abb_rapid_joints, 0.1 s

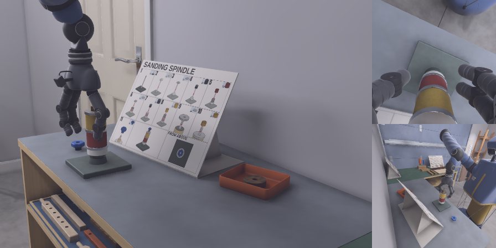R joints 129 10 -108 115 -63 29 64, 585 121 119, 1 1 -100, -66 75 0, 71, tips 0 -48 176, 15 46 178, -15 46 178. Torso joints 465. Base. Camera 593 -1005 425, 22 94 -26, 97 -23 1
MoveAbsJ [128.6,9.7,-108.0,114.5,-63.4,29.4,64.3], vmax, fine, tool0;
g_MoveTo 71.4;
Set_thumb [0.0,-47.7,176.4];
Set_index [15.2,46.2,178.0];
Set_middle [-15.2,46.3,177.8];
Set_torso [465.0];
Set_base [0.0,0.0,0.0];

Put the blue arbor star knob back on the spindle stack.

MoveAbsJ [130.7,10.9,-107.0,117.9,-62.6,30.8,61.5], vmax, fine, tool0;
g_MoveTo 70.9;
Set_thumb [0.0,-45.9,176.5];
Set_index [15.2,44.4,178.0];
Set_middle [-15.2,44.5,177.8];
